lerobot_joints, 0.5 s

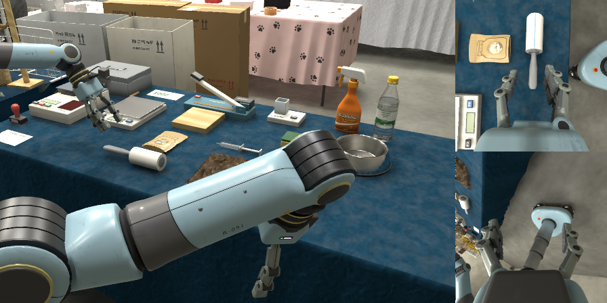R joints 50 1 55 29 -111 13, 583 -150 201, -17 44 -88, -13 -90 -43, 104. L joints 4 58 62 -85 67 -81, 429 597 114, 42 -38 -83, -71 -71 -3, 52. Torso joints 463. Camera 398 -602 646, 28 83 -48, 95 -32 0
{"right_j1.pos": 50.4, "right_j2.pos": 1.1, "right_j3.pos": 54.5, "right_j4.pos": 29.0, "right_j5.pos": -111.4, "right_j6.pos": 13.2, "right_grip.pos": 100, "left_j1.pos": 4.1, "left_j2.pos": 58.2, "left_j3.pos": 61.6, "left_j4.pos": -85.2, "left_j5.pos": 66.8, "left_j6.pos": -80.7, "left_grip.pos": 50, "t1.pos": 463.4}

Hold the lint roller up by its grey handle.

{"right_j1.pos": 50.2, "right_j2.pos": 1.1, "right_j3.pos": 54.6, "right_j4.pos": 29.3, "right_j5.pos": -111.4, "right_j6.pos": 13.3, "right_grip.pos": 100, "left_j1.pos": 4.9, "left_j2.pos": 57.3, "left_j3.pos": 61.1, "left_j4.pos": -87.3, "left_j5.pos": 67.6, "left_j6.pos": -80.1, "left_grip.pos": 50, "t1.pos": 463.4}
